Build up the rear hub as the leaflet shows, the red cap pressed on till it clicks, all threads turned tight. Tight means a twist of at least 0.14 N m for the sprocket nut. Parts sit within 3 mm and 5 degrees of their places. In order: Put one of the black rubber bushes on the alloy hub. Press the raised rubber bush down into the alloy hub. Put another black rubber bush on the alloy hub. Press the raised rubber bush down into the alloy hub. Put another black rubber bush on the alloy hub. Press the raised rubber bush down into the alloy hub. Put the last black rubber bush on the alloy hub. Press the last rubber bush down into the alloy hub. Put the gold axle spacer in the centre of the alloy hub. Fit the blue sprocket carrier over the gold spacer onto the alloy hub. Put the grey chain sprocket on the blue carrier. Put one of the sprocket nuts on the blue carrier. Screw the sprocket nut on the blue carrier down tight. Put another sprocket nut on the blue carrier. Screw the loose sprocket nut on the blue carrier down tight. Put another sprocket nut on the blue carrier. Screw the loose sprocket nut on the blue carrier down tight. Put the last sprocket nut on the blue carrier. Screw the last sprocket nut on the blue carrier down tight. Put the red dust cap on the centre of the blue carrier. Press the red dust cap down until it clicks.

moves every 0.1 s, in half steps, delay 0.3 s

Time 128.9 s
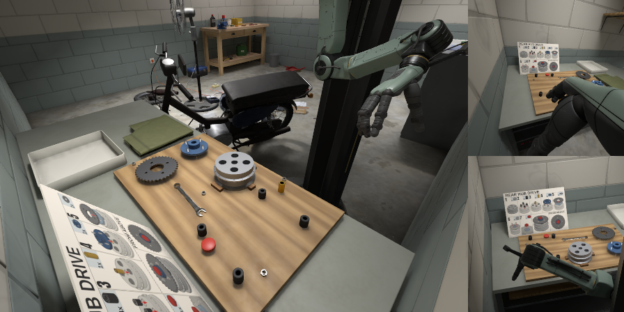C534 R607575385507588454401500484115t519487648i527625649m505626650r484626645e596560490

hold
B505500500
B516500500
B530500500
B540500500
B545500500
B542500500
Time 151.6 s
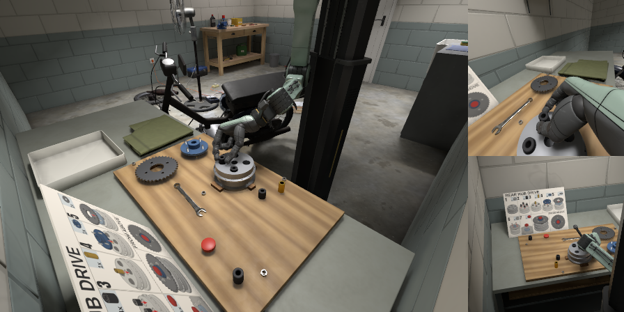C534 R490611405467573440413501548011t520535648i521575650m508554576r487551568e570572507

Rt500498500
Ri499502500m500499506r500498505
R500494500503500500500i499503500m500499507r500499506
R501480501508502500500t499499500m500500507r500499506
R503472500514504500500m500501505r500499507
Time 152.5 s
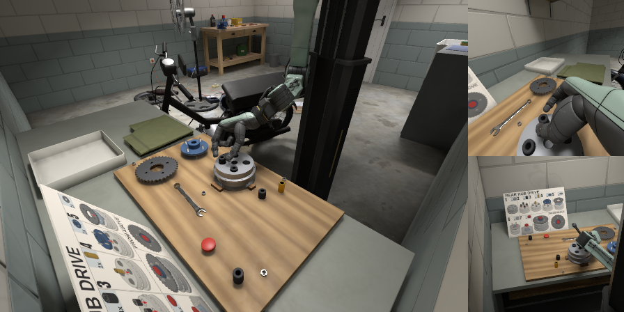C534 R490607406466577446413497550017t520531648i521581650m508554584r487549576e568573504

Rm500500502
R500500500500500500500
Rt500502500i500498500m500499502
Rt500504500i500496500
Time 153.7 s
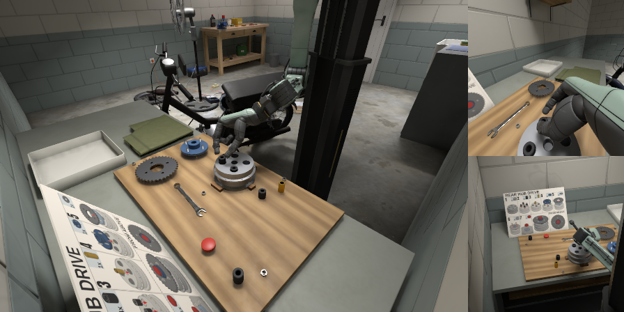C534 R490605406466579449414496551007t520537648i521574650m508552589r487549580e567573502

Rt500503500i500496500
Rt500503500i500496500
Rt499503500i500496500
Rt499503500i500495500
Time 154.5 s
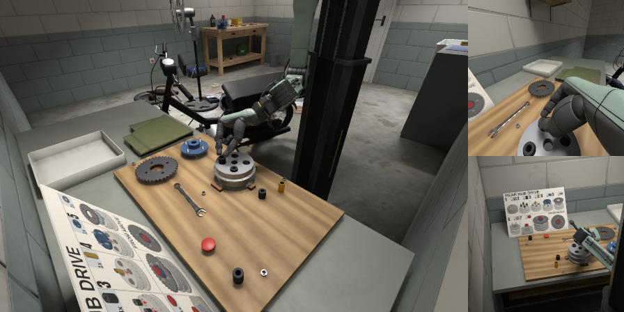C534 R490605406466579449414496551000t519544648i522564651m508553589r487549580e567573502

R500534500t500504500
R501544501t500508497i501491497r500500499
R501556501t501525489i505471487m500500497r500500497
R500564500t503539479i509457475m500500496r500500496
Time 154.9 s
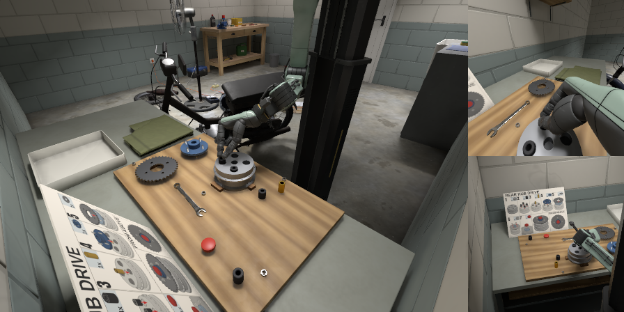C534 R490607405465578448414496551000t521547649i522563651m508553589r487549580e568573503

R499564499t504544475i510453470
R497554497i509456471m500500496r500500497
Rt501536482i507465480m500500496r500500497
Rt501533484i506468482r500500497
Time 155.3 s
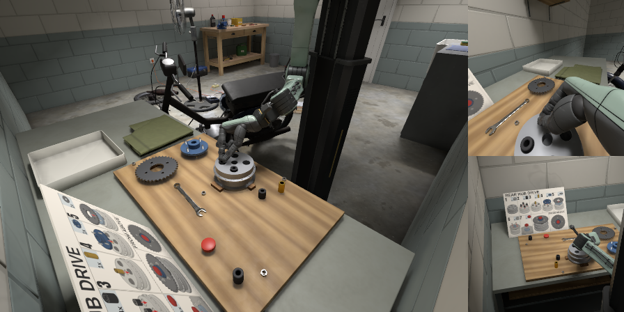C534 R491611406464576447414495551000t524549648i523560650m508553586r487549576e568573504

Rt500528488i505474487m500500496r500500497
R494532497t499524490i503478490m500500498
R494508497t497505497i500498498m500500503r500500502
R497482489506498494500t496483500i497521501m500500507r500500507
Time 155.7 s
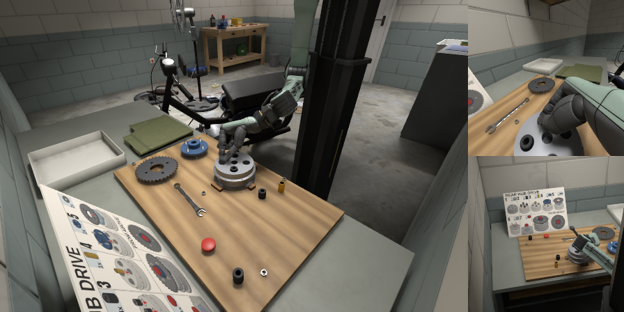C534 R491611406464576447414495551000t523548648i523560650m508553581r487549573e568573504

R496456473503492497500t496475500i496528500m500500508r500499507
R501450451500484500500t498477501i497525500m500500506r500500505
R510464425499480499500m500500503
R513478405497478500500
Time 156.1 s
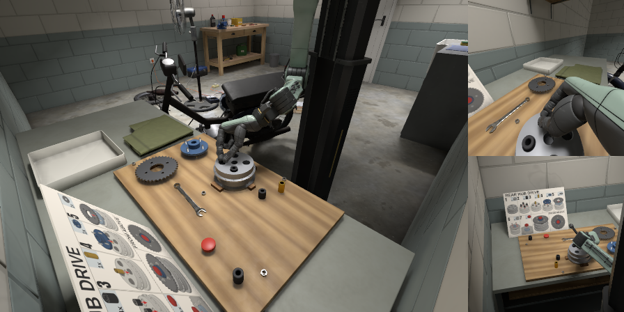C534 R490607403467579448413496549009t520536648i521575650m508552587r487548578e567573502

R510490400497476500500
R510498400499476499500
R510500400499476499500
R511504401499474499500
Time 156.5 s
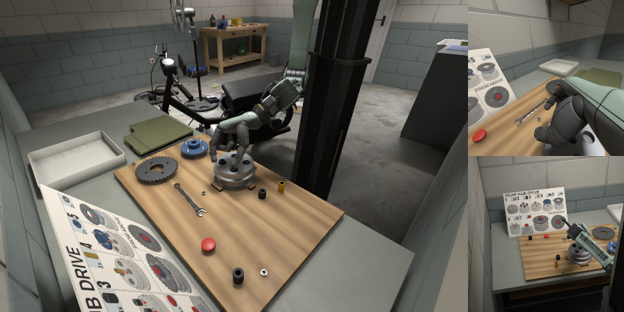C534 R493602384476578442406497534028t519523648i520589650m508552590r487548580e563573491

R510508402497474497500
R510510402496476499500
R510512402497476500500
R510516402499476499500
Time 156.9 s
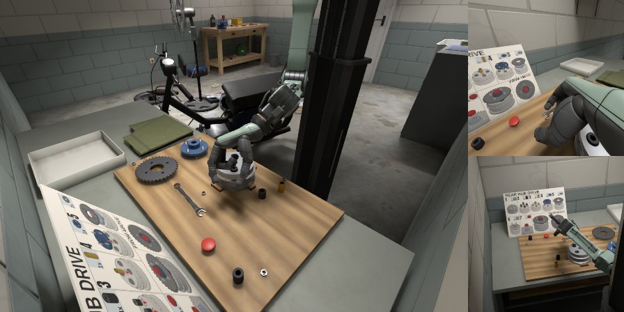C534 R496603362489578439401498516029t519523649i520589650m508552590r487548580e559572477

R510520402499476499500
R509524404499476499500
R509530407497476497500
R507536422497478497500
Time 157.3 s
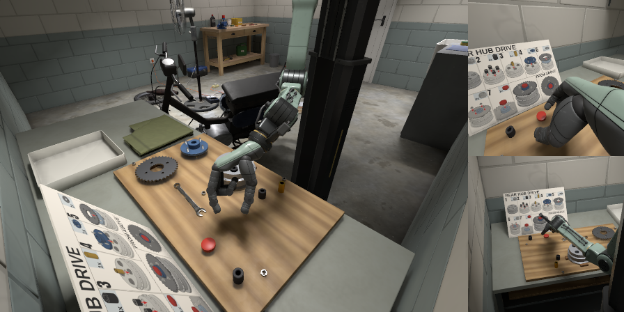C534 R498606340500577437400499498029t519523649i520589650m508552590r487548580e554568462

R504540448499484499500
R501530473499490499500
R500514492
hold
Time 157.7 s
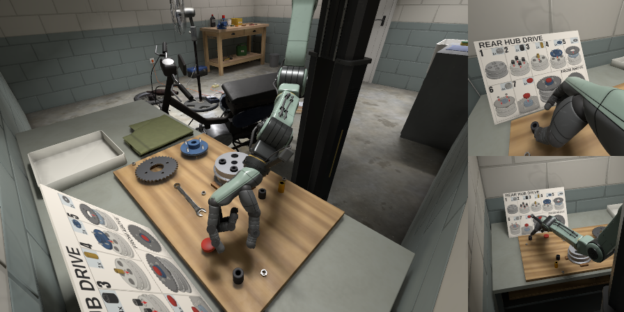C534 R501613322511577437402500482029t519523649i520589650m508552590r487548580e550562449

hold
R504522490t500505500i500497500
R506542480t500506500i500496500
R506546477i500496500
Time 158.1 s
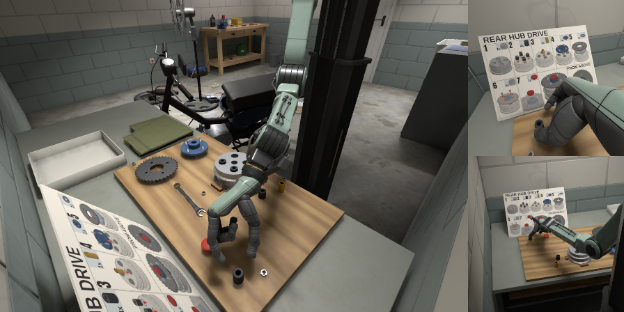C534 R501615321513576437402500480029t519523649i520589650m508552590r487548580e549561447

R504536482t500504500i500496500
R503520492t500504500i500496500
Ri500496500
Rt500504500i500496500
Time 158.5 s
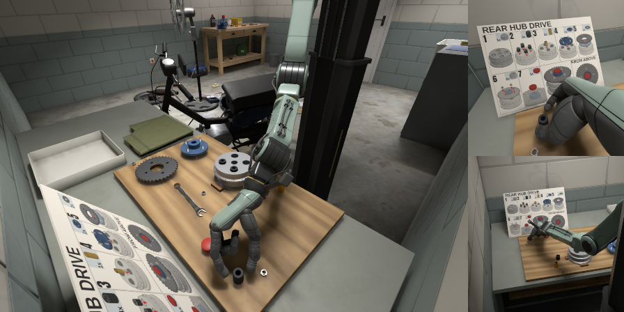C534 R502624317513576437402500480021t520529649i520585650m508552590r487548580e548557441

Rt500504500i500496500
Rt500504500i500496500
Rt500504500i501495500
Rt500504500i501495500
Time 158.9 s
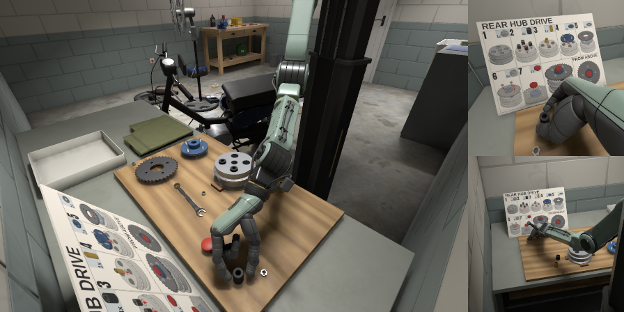C534 R502624317513576437402500480014t520533649i520580650m508552590r487548580e548557440

Ri501495500
R500498500t500501499i500498499
R500486503t500506498i500494498m500500498r500500498
R500472508500502500500t501511497i501490497m500499496r500500496
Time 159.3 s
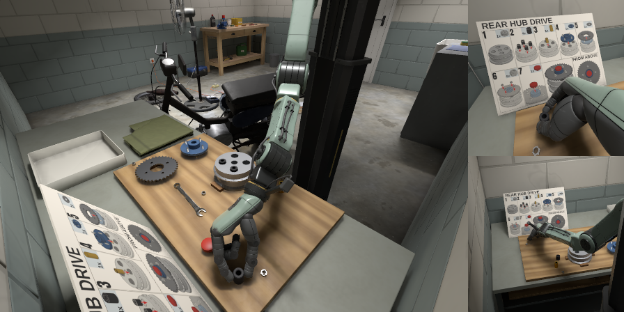C534 R502624317513576437402500480009t520537649i521576650m508552590r487548580e548557440

R503462528500508500500t501512497i501489497
R507458550500512500500t501512497i502489497m500500496r500500496
R508460568500516500500m500500496r500500497
R508464582500518500500m500500496r500500497
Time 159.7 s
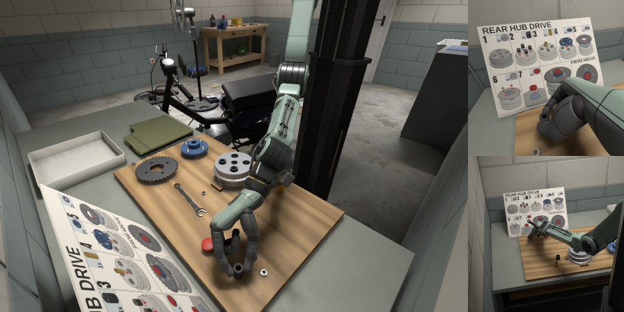C534 R502619319511576437401500483006t520538648i521575650m508552586r487549576e549560445

R511470591500518500500m500500496r500501497
R511472593500518500500
R511474596500520500500m500500496r500501497
R510478598500520500500
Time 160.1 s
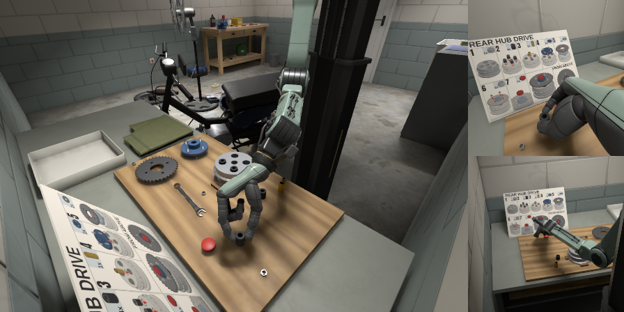C534 R504611337503576436400501496006t520538648i521574650m508552582r487549572e555568461

R510482598500518500500m500500497r500501497
R510484598501518499500
R511486599501520499500m500501498r500501498
R511488599500520500500
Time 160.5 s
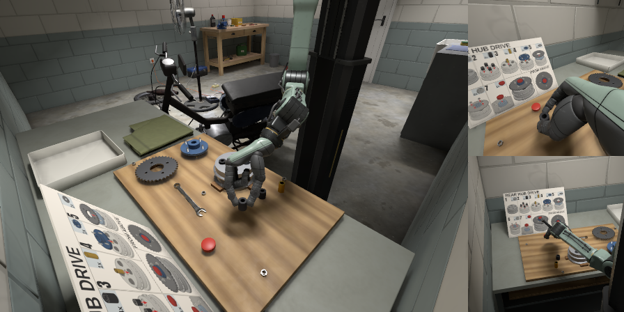C534 R506606358494576436401501510006t520538648i521574650m508552578r487550569e560572478

R511490599500520500500
R510492600500520500500
R510500600500520500500
R510508598500520500500
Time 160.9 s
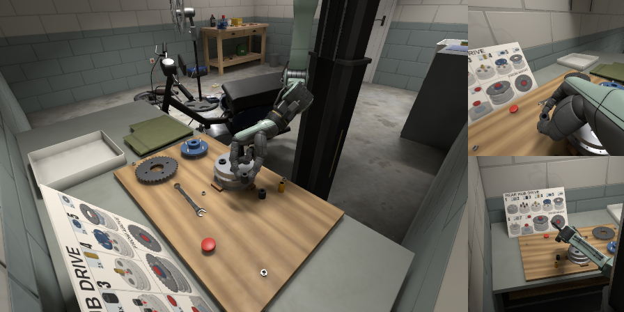C534 R508602380485576437403501525007t520538648i521574650m508553576r487551567e564573495

R507516581500516500500
R506526557501514499500
R504524533
R501512510501504501500
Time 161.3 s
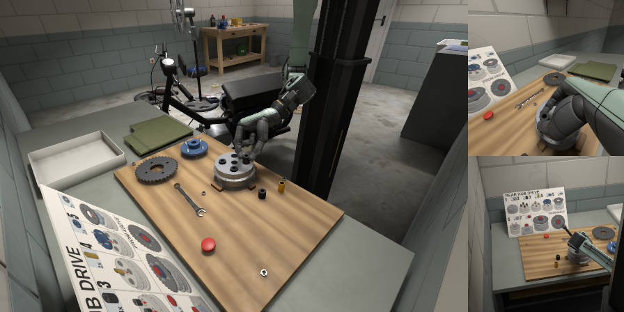C534 R510603400477576439407502538007t520538648i521574650m508553576r487551567e567572510

hold
hold
R499502501
R500508503500500497500
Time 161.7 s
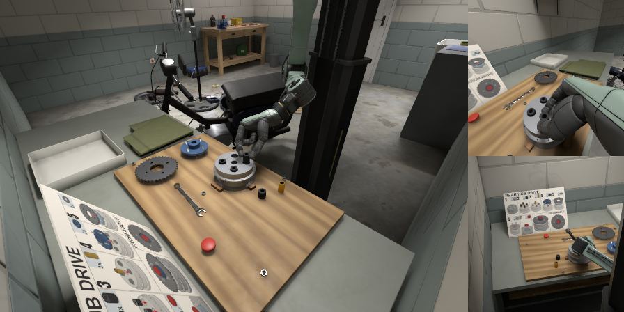C534 R510607404474576441409501542007t520538648i521574650m508553576r487551567e567571513

R500514503
R499516501
R500516500
Rt502511497m500501500r500501500
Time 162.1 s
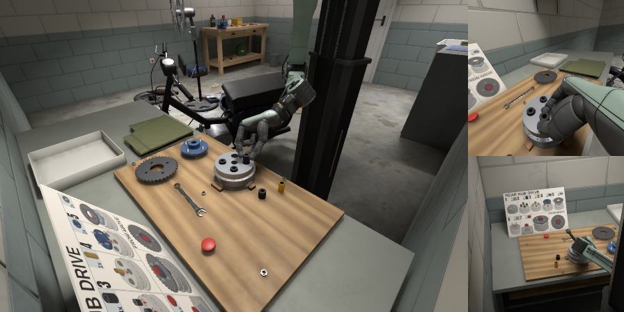C534 R510608405475577441409502542007t520538648i521574650m508553576r487551567e567571513

R500502500
hold
hold
Rt501506499i500495499
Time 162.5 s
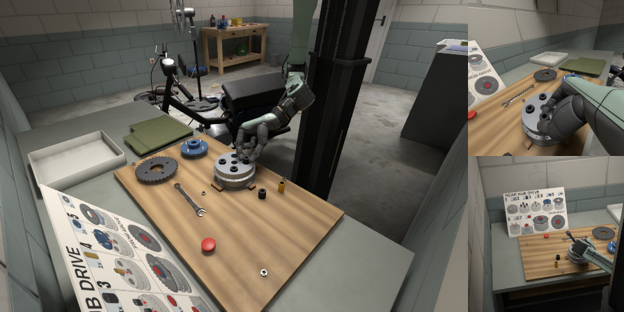C534 R510610405475577441409502542008t520538648i521575650m508554576r487552567e567571513

Rt499500500i500500501
Rt500499500i500501500
hold
Rt500499500i500501499
hold
Rt500496500i499504500
hold
Ri500502500m500499501r500499501
Ri500501500m500499506r500498506
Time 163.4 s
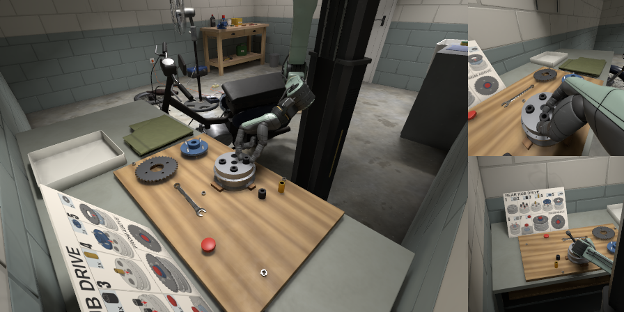C534 R510610405475577441409502542011t520536649i521577650m508554576r487552567e567571513

R500494500501500501500t500499500m500500507r500497508
R501482501504502504500i499501500m500500507r500497508
R503474503506504506500r500499506
R501476504508504506500m500500503r500500504
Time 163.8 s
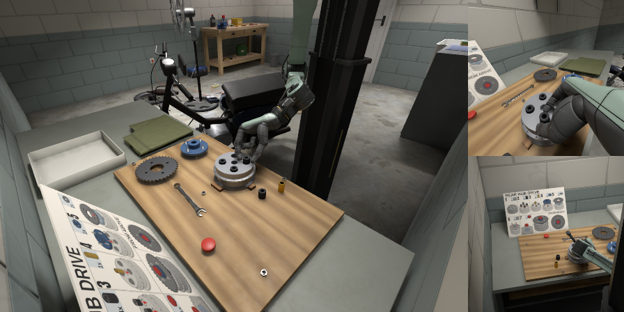C534 R510610405475577441409502542015t520532648i521580650m508553579r487550571e567571513

R500484503507504504500m500500503
R500492500
Rm500500503r500500501
hold
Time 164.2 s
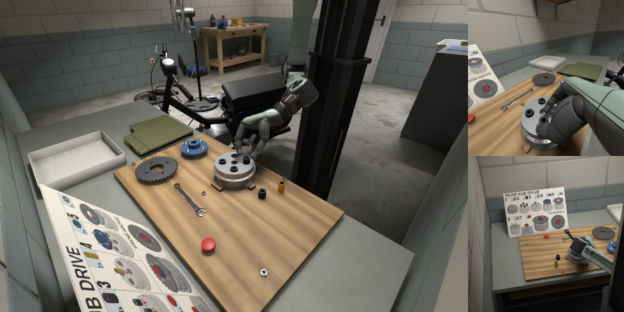C534 R510605406470579446410497544016t519532648i520581650m508553585r487548578e566572511

Rm500500502
Rt500503500i500497500m500500502
Rt500504500i500496500
Rt500504500
Rt500504500i501496500
Rt500503500i501496500
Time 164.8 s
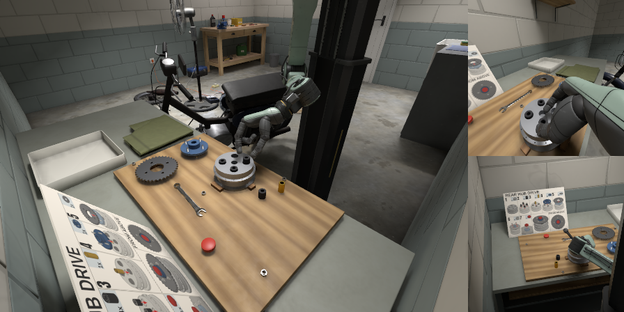C534 R510605406470579446411496545014t520533648i520580650m508553589r487549580e566572511

Rt500503500i501496500
Rt500504500i500496500
Ri500496500
Rt500504500i500496500
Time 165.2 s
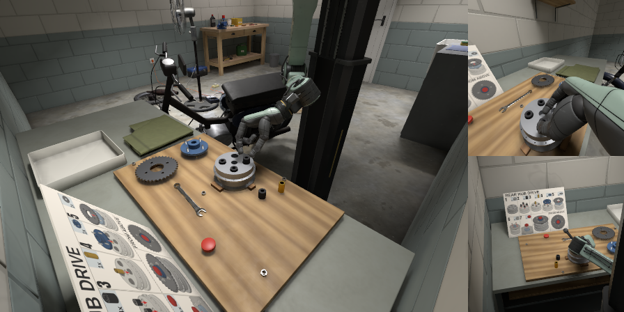C534 R510605406470579446411496545007t520538648i521575650m508553590r487549580e566572511

Rt500504500i501496500
Rt500504500i501496500
Rt499504500i500496500
Rt499504500i500496500
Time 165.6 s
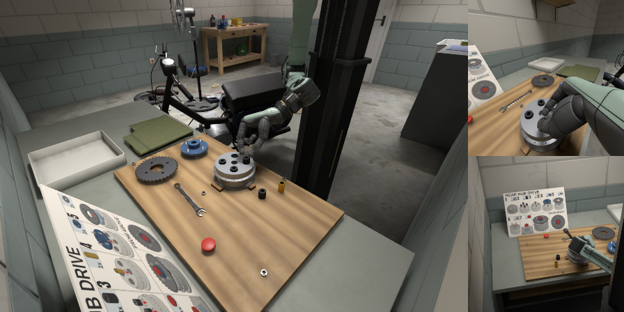C534 R510605406470579446411496545001t520542649i521570650m508553590r487549580e566572511

Rt500504500i500496500
Rt500504500i500496500
Rt501504499i501495499
R500508500t502518493i503481492m500500497r500500498
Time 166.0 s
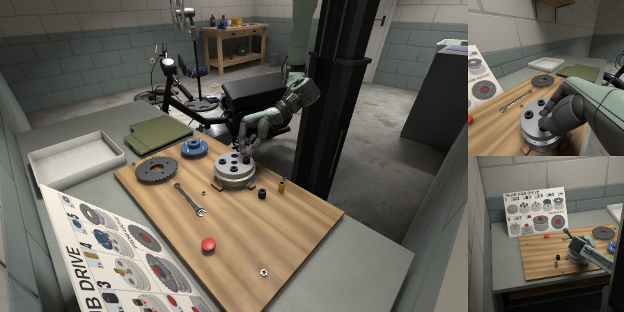C534 R510605406470579446411496545000t519547649i522565650m508553590r487549580e566572511

R500524500t503525490i505475489m500499496r500500496
R500536500t502517494i503484494
R499546501t500507497i502493497m500500496r500500496
R494550500t500510496i502491496m500500496r500500497
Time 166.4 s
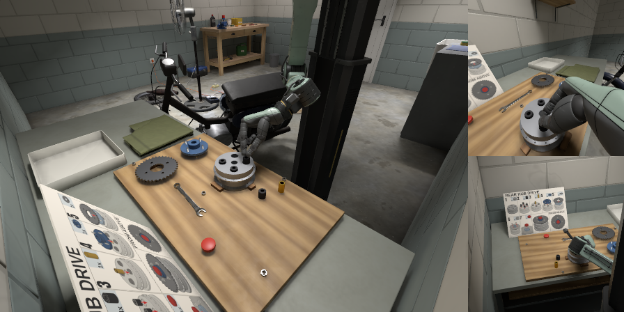C534 R510606405469578446411496545000t520549648i522562650m508553588r487549579e566572511

R496556499t502526488i505473487m500500496r500500497
R497556500t503540479i508458476m500500496r500501497
Rt502541477i508456473m500500496r500501497
Rm500500496r500501497
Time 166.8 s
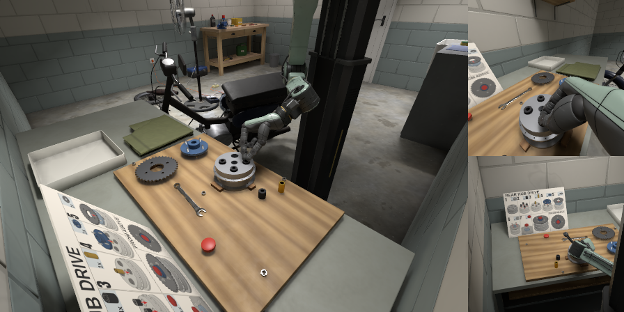C534 R510610406469577444411496545000t524550647i523564650m508552583r487549574e566571512

Rt502541477m500501497r500501497
Ri508457473m500501498
R496536499t501535481i506462478m500501500r500500499
R496514499t498512493i502486492m500499505r500499504
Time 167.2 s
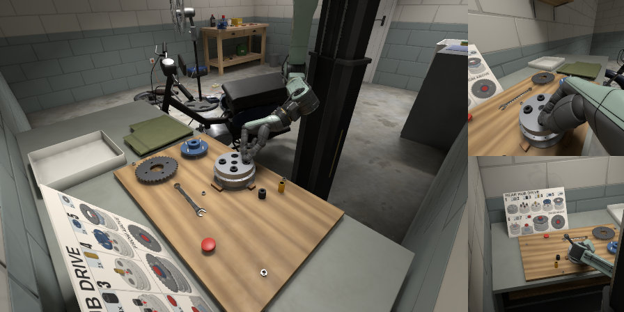C534 R510611406468576443411496545000t524551647i524563650m508552578r487550570e566571512

R501494493507502496500t496483501i498516500m500499511r500500508
R511474480501506499500t495471502i496525500m500499511r500500509
R528468460496510499500t497473503i496525501r500499507
R548484441493516501500t499484500
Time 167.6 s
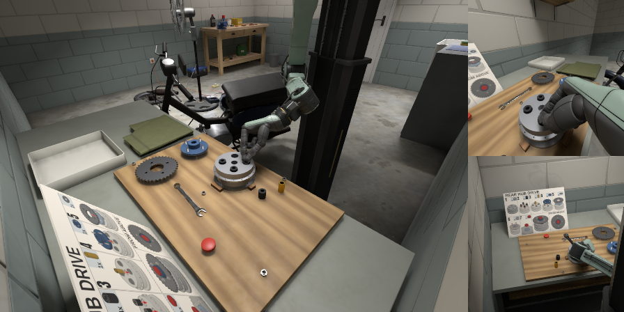C534 R510611406469578445411496545000t524550647i524563650m508552580r487549571e566572511

R555508428492520503500r500499502
R554528427492520500500
R541540442492516500500
R526542466493512501500t500500501
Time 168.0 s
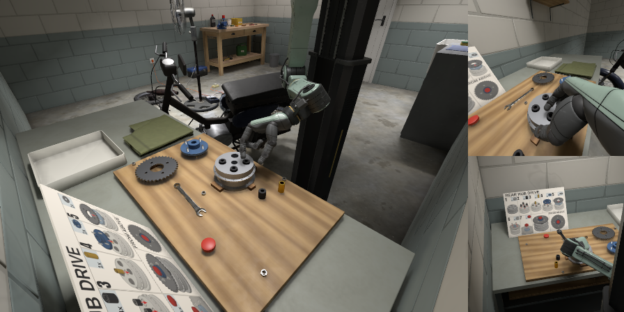C534 R518606396463575446416497554028t520524649i520589650m508552589r487549579e564573496

R513534487497508500500
R506516494499504499500
R501504499
hold
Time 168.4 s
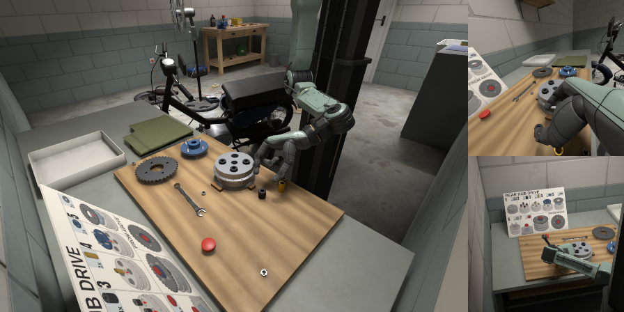C534 R525614385455572446423499563029t520523649i520589650m508552589r487548580e565573483

hold
R492520492t500504500i500496500
R484540482t500506500i500494500
R483542480t500506500i500494500
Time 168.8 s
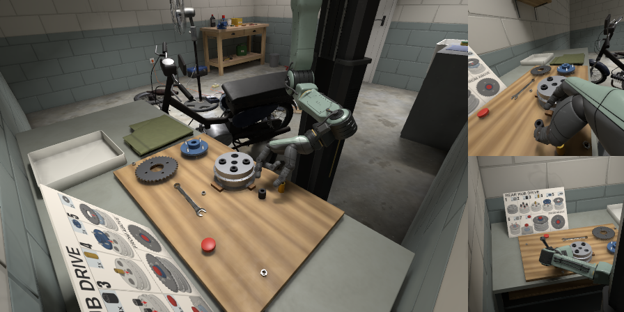C534 R525616384455572447423500564028t520523649i520589650m508552589r487548580e566573483

R487536484t500505500i501494500
R494520492t500505500i501494500
R499506499t500505500i501494500
Rt499505500i500494500
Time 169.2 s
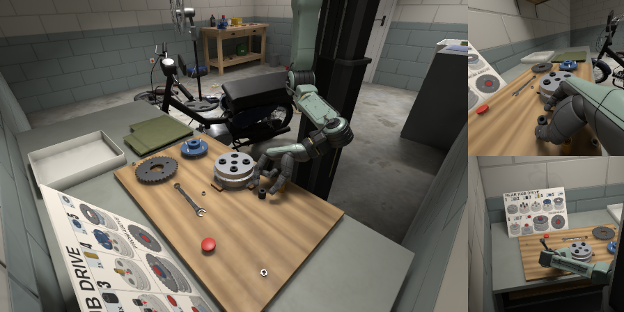C534 R522623381455572447423500564020t520529649i520584650m508552589r487548580e566572478

Rt499505500i500494500
Rt500505500i501494500
Rt500502499i500498499
Rt501506498i501494498m499500499r500500499
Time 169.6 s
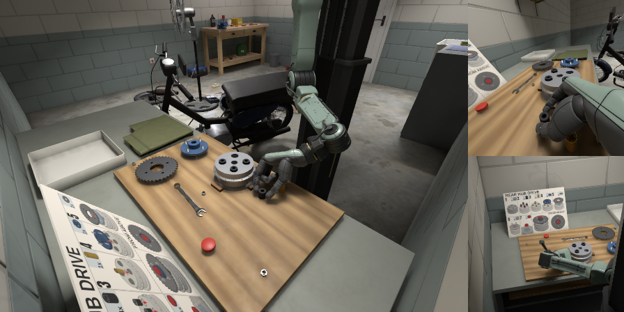C534 R522625380455572447423500564011t519535649i521577650m508552589r487548580e566572478

Rt501511497i501490497m500500496r500500496
Rt501514496i502487496
Rm500500496r500500496
R500496500m500500496r500500497
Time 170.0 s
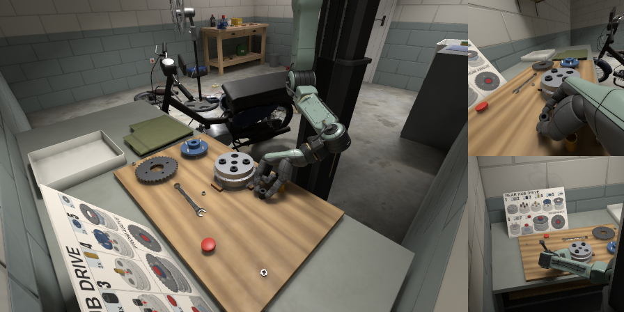C534 R522625380455572447423500564008t519536649i521574650m508552589r487548579e566572478

R500480500m500500496r500500497
R497462503m500500496r500500497
R491440511m500500496r500501497
R484422524
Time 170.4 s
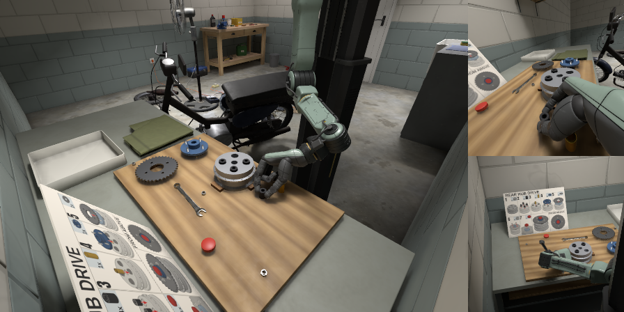C534 R522624380455572447423500564006t519538648i521573650m508552583r487549574e566572478

R472422545t502512497m500500497r500501497
R459434564500500500500
R449454579m500501498r500501497
R443474588
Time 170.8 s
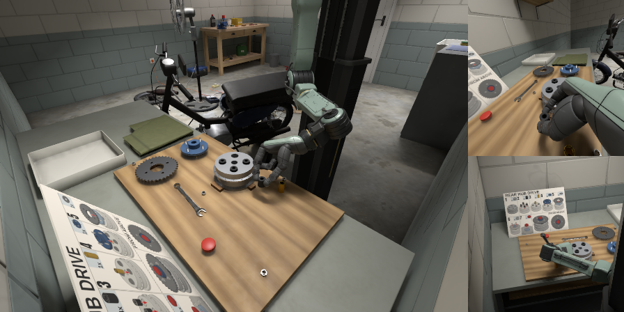C534 R519610384456572447423500564006t519538648i521573650m508552579r487549571e565573485

R443496590499502501500
R446512585m500501499r499501499
R457526568
R470532547
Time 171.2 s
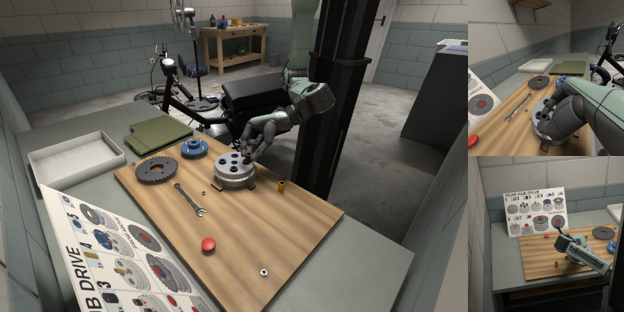C534 R508601402457572446423501564007t520538648i521573650m508553577r487550568e565573503

R486524523
hold
R500502500
hold
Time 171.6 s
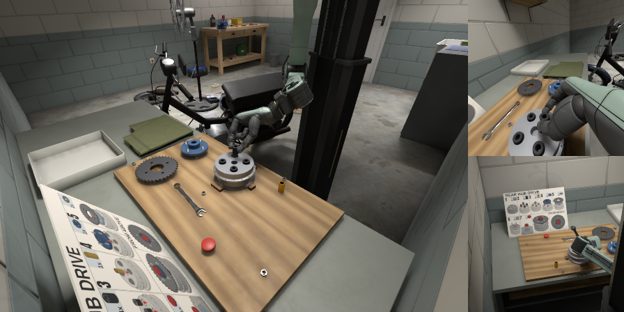C534 R500606415456572446423501564007t520538648i521573650m508554576r486551567e568571512

R500502500
R501508499
R501514499
R501518499
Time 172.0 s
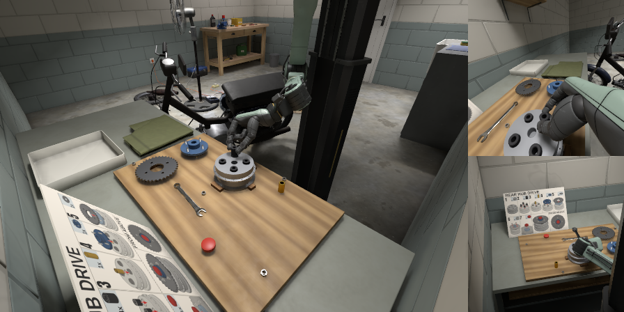C534 R500607415456572446423501564007t520538648i521573650m508554576r486551567e568571512

R500518500
hold
hold
hold
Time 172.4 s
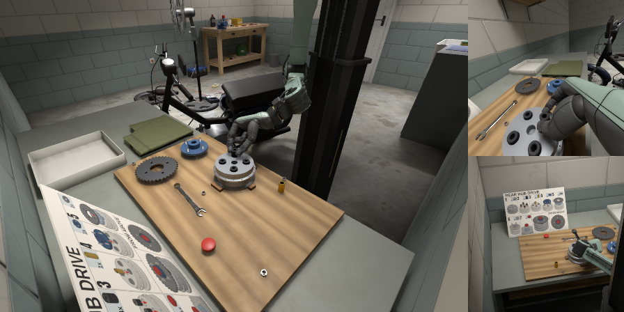C534 R500611415456572446423501564007t520538648i521573650m508554576r486551567e568571512

Rt501506499i501494499
Rt501500500i500499500
Rt500499500i500501500
hold
Rt500499500i500500499
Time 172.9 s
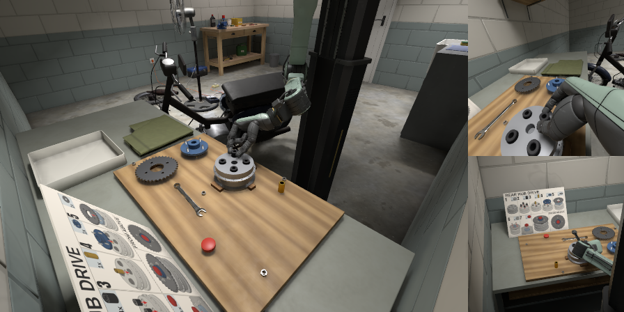C534 R500611415456572446423501564008t520537649i521574650m508554576r486551567e568571512

Ri500501500
Rt500495500i499505500m500500501r500500501
Rt499494500i499506500m500501504r500498506
Rt499494500m500498508r501497508
Ri500502500m500496507r501497508
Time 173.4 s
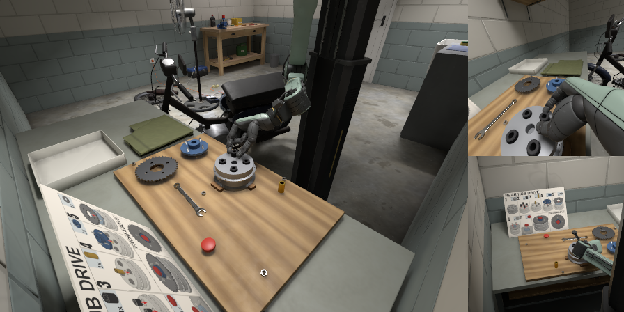C534 R500611415456572446423501564012t520535649i521577650m508554576r486551567e568571512

R501494501504502499500t499497500m500499507r501499506
R503480500511504497500t499498500r500500505
R501472499513504496500t500501500m499502504
R500472500513504496500t500502500m499500503
